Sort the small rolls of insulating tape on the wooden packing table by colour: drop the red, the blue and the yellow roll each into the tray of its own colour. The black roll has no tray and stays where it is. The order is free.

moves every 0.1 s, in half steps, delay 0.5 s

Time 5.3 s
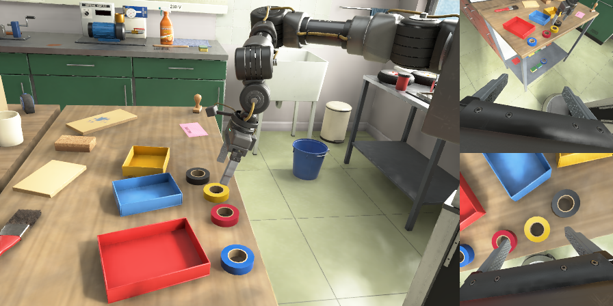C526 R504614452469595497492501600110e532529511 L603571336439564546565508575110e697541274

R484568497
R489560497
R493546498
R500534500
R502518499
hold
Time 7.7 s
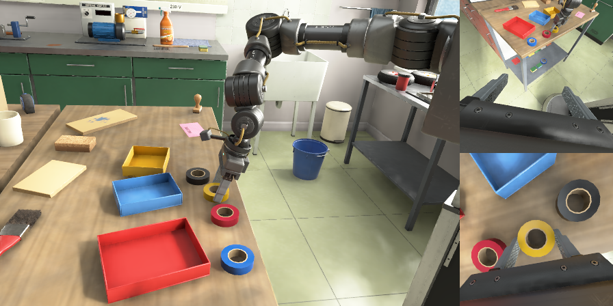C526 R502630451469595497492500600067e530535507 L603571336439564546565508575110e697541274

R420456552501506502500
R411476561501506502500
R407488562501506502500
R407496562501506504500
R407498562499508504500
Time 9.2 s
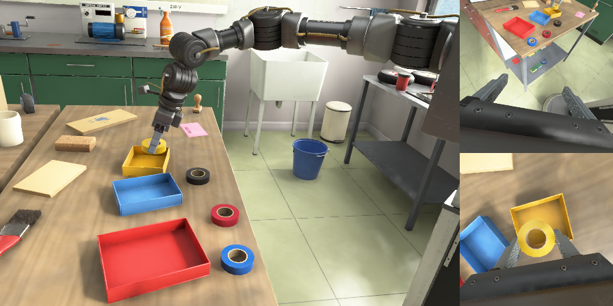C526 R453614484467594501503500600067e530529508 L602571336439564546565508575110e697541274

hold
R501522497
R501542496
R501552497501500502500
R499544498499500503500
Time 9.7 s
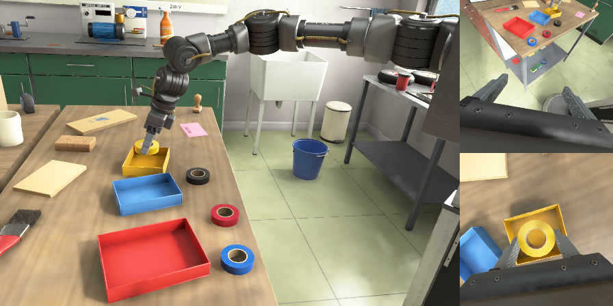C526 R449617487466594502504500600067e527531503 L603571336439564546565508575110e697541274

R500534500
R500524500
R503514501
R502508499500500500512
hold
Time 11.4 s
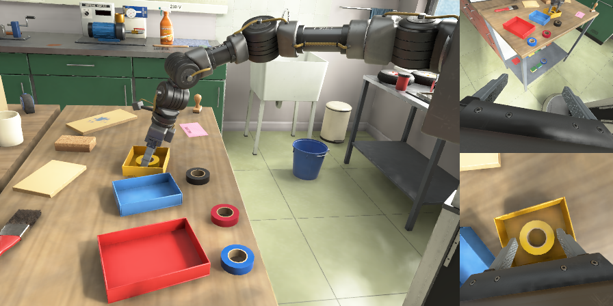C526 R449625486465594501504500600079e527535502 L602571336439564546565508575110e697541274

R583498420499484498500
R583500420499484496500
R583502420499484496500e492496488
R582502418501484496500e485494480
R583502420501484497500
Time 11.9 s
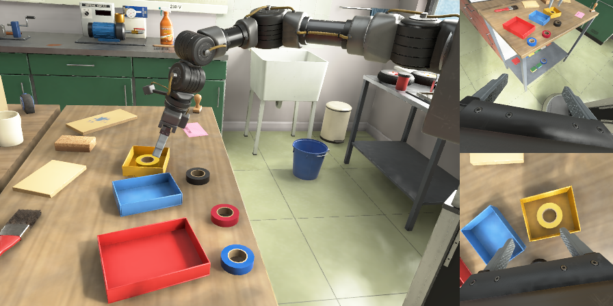C526 R461611474466594500498500600092e531529510 L603571336439564546565508575110e697541274

R583502420501484497500
R583504420499484496500
R582506422499484496500
R579512426501486497500
R572518430501488497500
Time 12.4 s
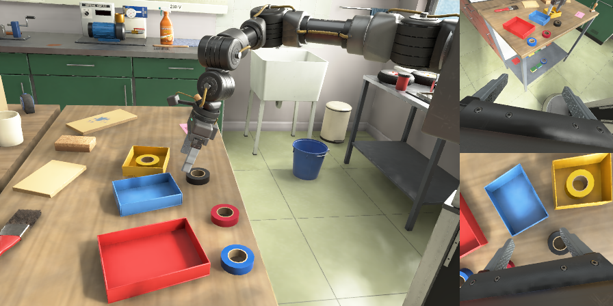C526 R482610454467594495485500599092e531528509 L603571336439564546565508575110e697541274

R554530446e478508446
R535534465499496498500
R518524484
hold
hold
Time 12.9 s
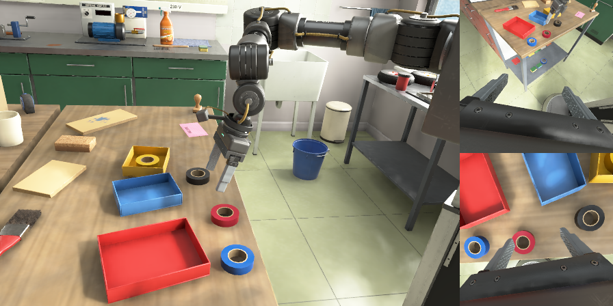C526 R502612435469595492472499596092e525530499 L603571336439564546565508575110e697541274

hold
hold
R493522498
R486544496
R487556498
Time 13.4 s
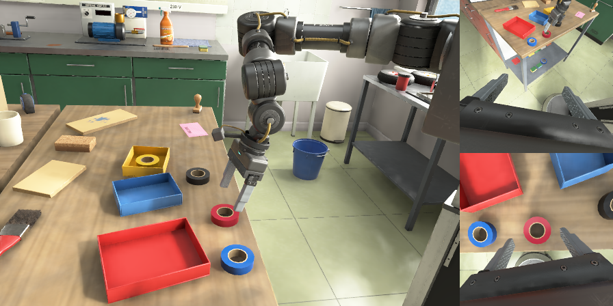C526 R510617427471595491469500595092e522532490 L603571336439564546565508575110e697541274

R489550497
R496538499
R500528500
R502514499
hold
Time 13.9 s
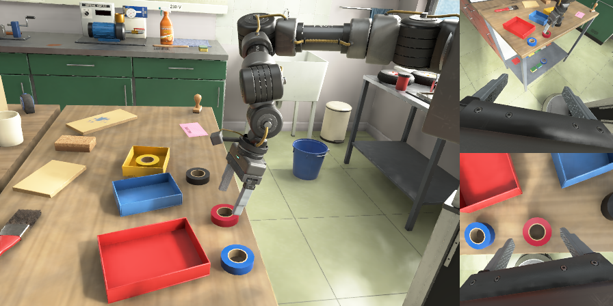C526 R509621427471595491468500595092e522534489 L603571336439564546565508575110e697541274

hold
R500500500498500501460
R500500500498500501460
R500500500500500500460
R502500499500500500460
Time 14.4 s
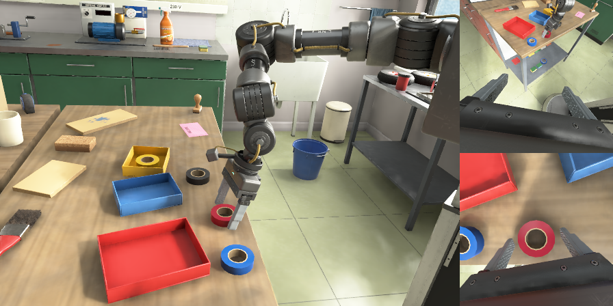C526 R508630426471595491469500595092e522538488 L603571336439564546565508575110e697541274

R500500500500500500460
R500500500500500500490
R500500500500500500490
R500500500500500500490
hold
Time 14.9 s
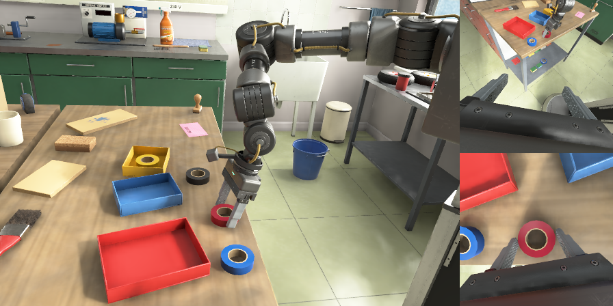C526 R507630426471595490468500595070e522538489 L603571336439564546565508575110e697541274

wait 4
R500476500
R497452497
R484430482
R467426464501498502500
R448436444501494502500
R434456427501492502500e482478440
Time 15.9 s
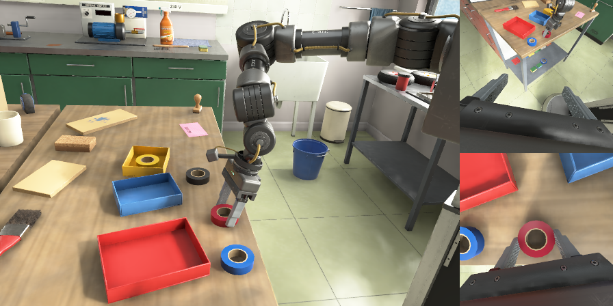C526 R507630426471595490469500595067e522538489 L603571336439564546565508575110e697541274

R425478419501490502500e483486430
R422488418499490503500e486492427
R424496418499488503500
R424500418497488503500
R428506421497490505500
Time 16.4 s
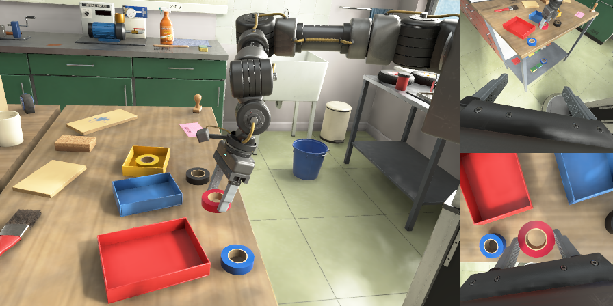C526 R500615418470595489466500594067e521532485 L603571336439564546565508575110e697541274

R431510426499492504500
R445518442499494503500
R461522458499496503500
R479518480
hold
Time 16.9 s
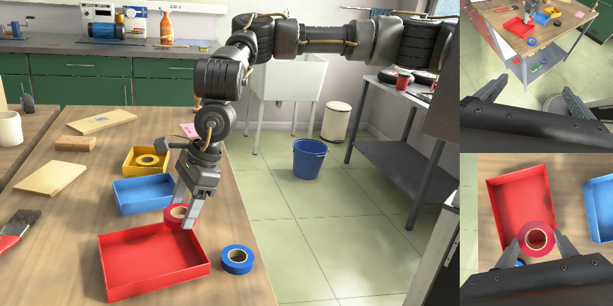C526 R481613398471594486457500590067e517531466 L603571336439564546565508575110e696542274

R499500503500500500500
hold
hold
R500522500
R499542503
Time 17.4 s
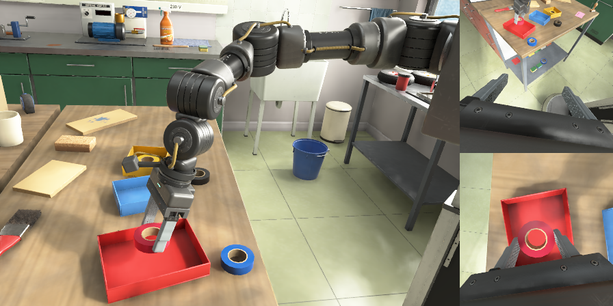C526 R471617387469594484454500589067e518534450 L602571336439564546565508575110e696542274

R501552502
R500544500
R500536500
R500526500
R500514500
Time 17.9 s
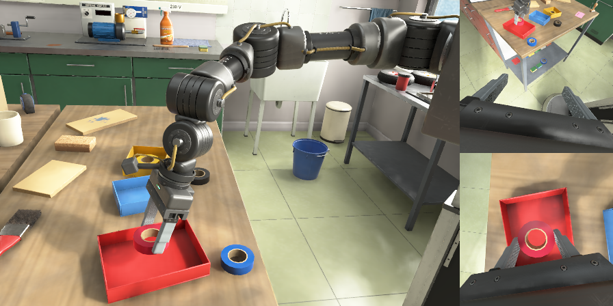C526 R471619387470594484454500589067e518534450 L603571336439564546565508575110e696542274

R502508499500500500513
hold
hold
hold
hold
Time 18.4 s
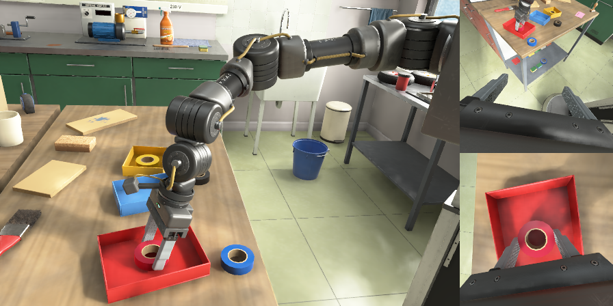C526 R471629387470594484454500589067e519540448 L603571336439564546565508575110e696542274

hold
R501474502
R504446501
R526422502
R556422505502500499513
R586440505501504497500e494462534
R606464507501506497500e496472527
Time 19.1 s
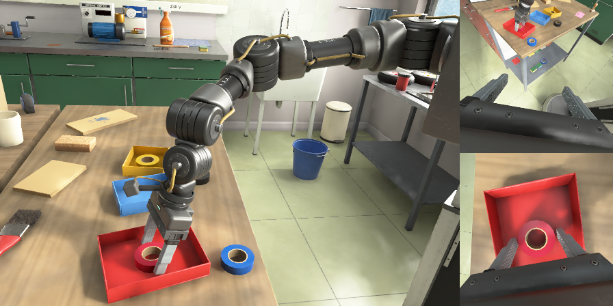C526 R471629387470594484454500589080e519541448 L603571336439564546565508575110e696542274

R619486509501508496500e498490520
R623498508501508496500e499490504
R618506505501508496500e499476485
R611514505503506497500e499466466
R589524507503506497500e501476464 L502500499
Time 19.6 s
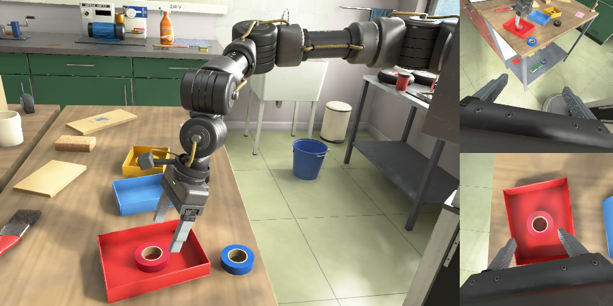C526 R480614388470594485455500589092e518532454 L603571336439564546565508575110e697541274

R563530505e503490470
R533526504e499506485
Re498504494
hold
hold
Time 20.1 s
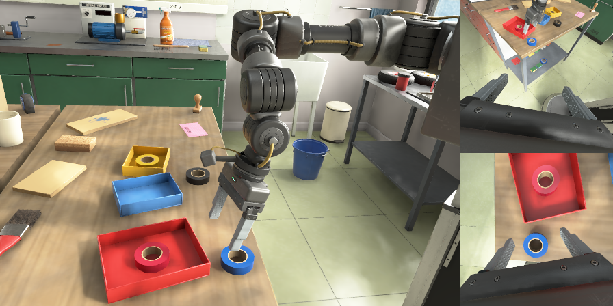C526 R508613390471595487460500592093e517527454 L603571336439564546565508575110e696542274

hold
hold
R493524498
R488546496
R488556496
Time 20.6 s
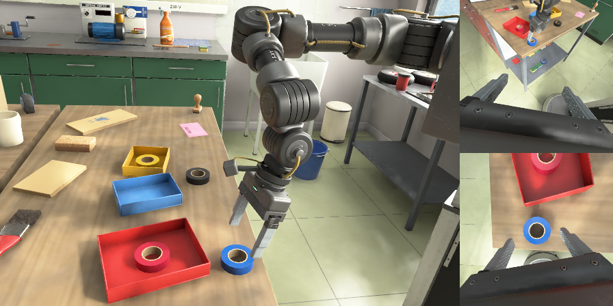C526 R516617390471595488462500592093e518526450 L603571336439564546565508575110e697542274

R492548496
R496538499
R498528501
R502514499
R500506500
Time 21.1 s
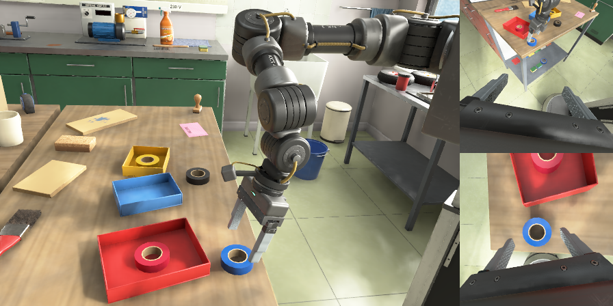C526 R515621390471595488462500592093e518529450 L603571336439564546565508575110e697542274

hold
R500500500500502500460
R500500500500502500460
R500500500500500500460
R501500502500500500460
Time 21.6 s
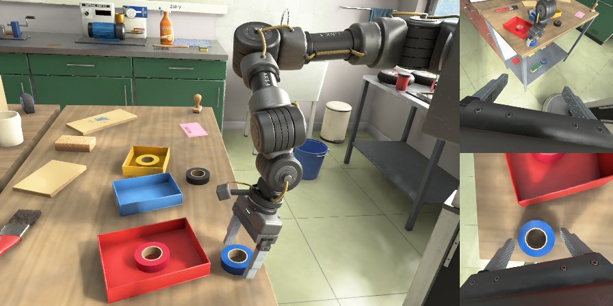C526 R514630389472595488462500592093e518535449 L603571336439564546565508575110e697542274

R501500502500500500490
R500500500500500500490
R500500500500500500490
hold
hold
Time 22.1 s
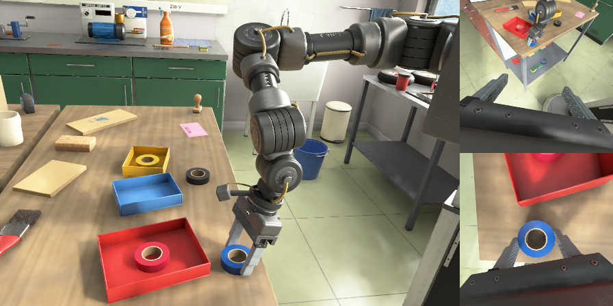C526 R514630389471595488462500593069e518535449 L603571336439564546565508575110e697542274

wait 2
R500474500
R495446504
R478422518500504500500
R462420538502510499500e493446542
R439434558500522500500e495452556
R425456571500534500500
R417480580500540500500
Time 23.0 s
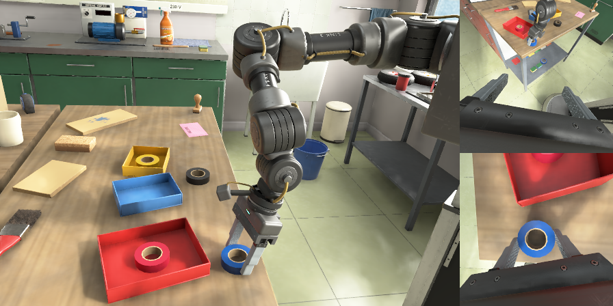C526 R514629389472595489463500593069e518535449 L603571336439564546565508575110e697542274

R415490581500542500500
R417498580500542500500
R417498580501542502500
R418500578501540502500
R417500580503540501500e502500518
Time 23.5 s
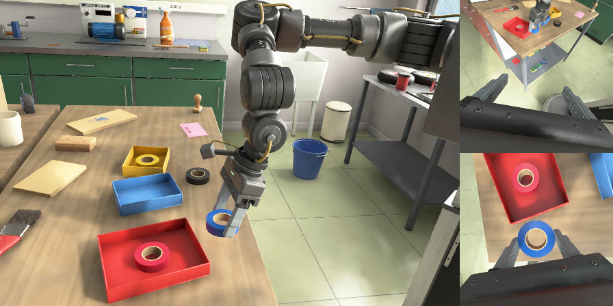C526 R503613399470595492475500597069e517524460 L603571336439564546565508575110e697542274

R417500580500542500500e500500513
R416502578500542500500e501500504
R420508577501538502500
R425512571501532502500
R441520557501522502500
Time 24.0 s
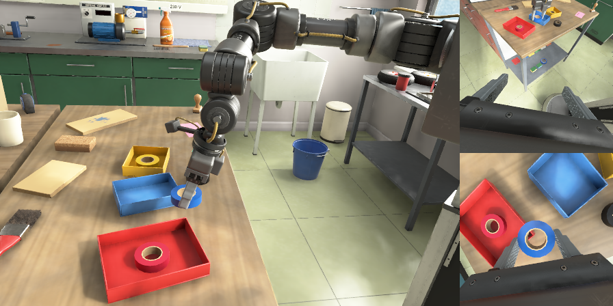C526 R483612419470595503511500599069e518524471 L603571336439564546565508575110e697541274

R459526541501512502500
R480520521
R492508507
R500500500500500500500
hold
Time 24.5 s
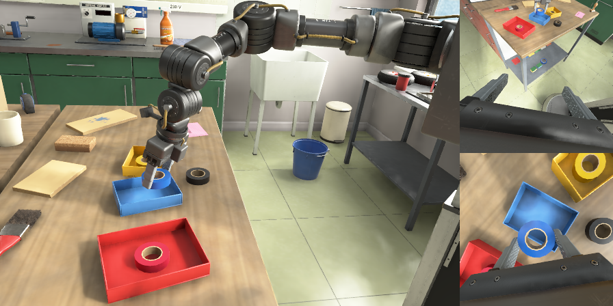C526 R462613438473595513543500590069e518525472 L603571336439564546565508575110e697542274

hold
R501520497
R501540497500502500500
R501552497
R499544498
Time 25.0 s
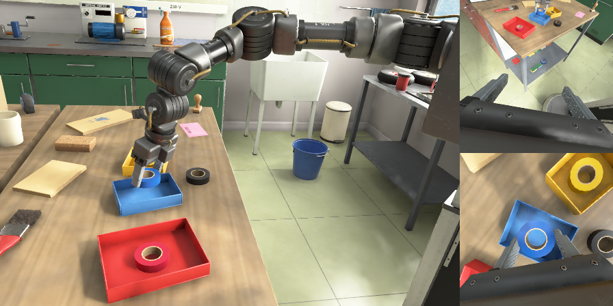C526 R457617444473595515547500588069e518528471 L603571336439564546565508575110e697541274

R500534500
R501524502
R500514500
R502508499500500500511
hold
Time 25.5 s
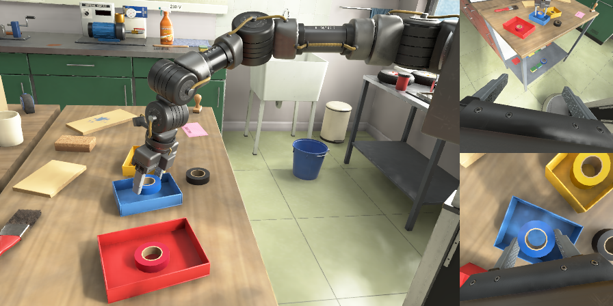C526 R457624444473595515548500587069e518532468 L603571336439564546565508575110e697541274

hold
hold
hold
hold
R500474500
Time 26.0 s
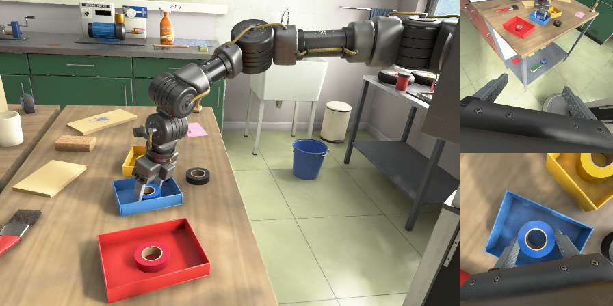C526 R457629444473595515548500587069e518536467 L603571336439564546565508575110e697541274

R500446500
R509414501
R527404504500500500530
R555408507e507442561 Le500498500
R577424510e513442565
R595446513e514450561
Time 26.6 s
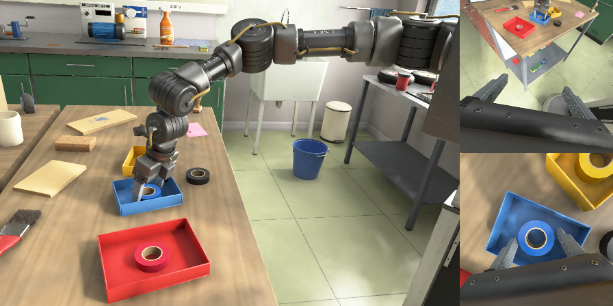C526 R457627444473595515548500587080e518535467 L602571336439564546565508575110e697542274

R599466512500502500500e516458554
R583478510e512466536
R564490510e509476522
R535496505e506486511
R515500501e502498506
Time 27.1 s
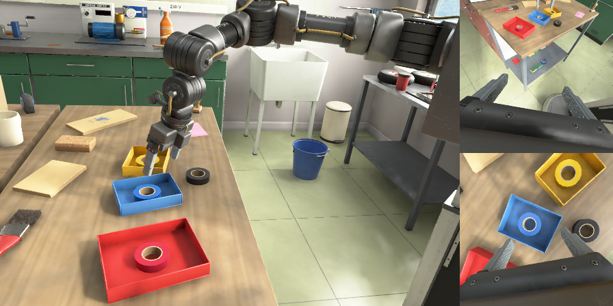C526 R468606445472595515548500588102e519522479 L603571336439564546565508575110e697541274

hold
hold
hold
hold
hold
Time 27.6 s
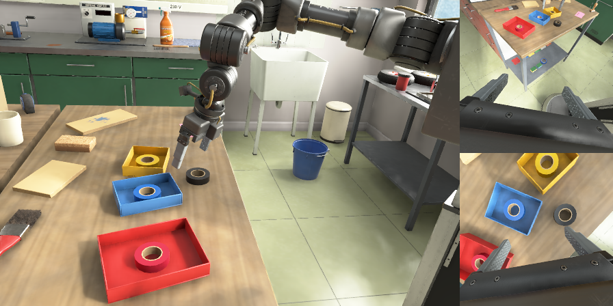C526 R484602447472595515549501587110e522514489 L603571336439564546565508575110e697541274

hold
hold
hold
hold
hold
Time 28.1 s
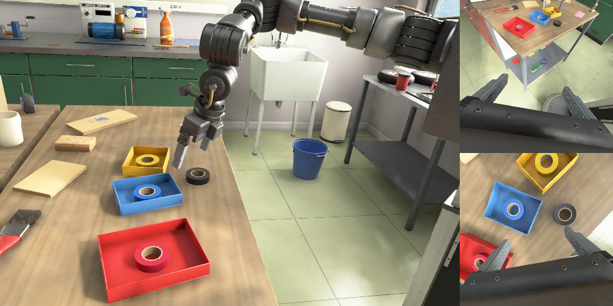C526 R484602447473595515549500587110e522515489 L603571336439564546565508575110e697541274

hold
hold
hold
hold
hold
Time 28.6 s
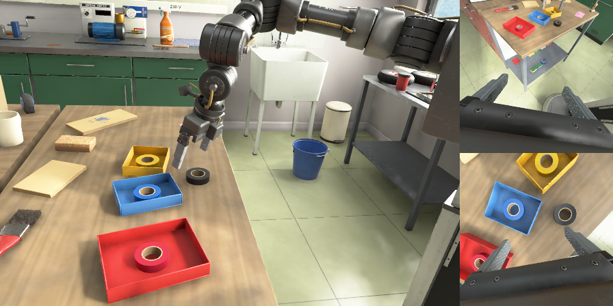C526 R484602447473595515549500587110e522515489 L603571336439564546565508575110e697541274

done
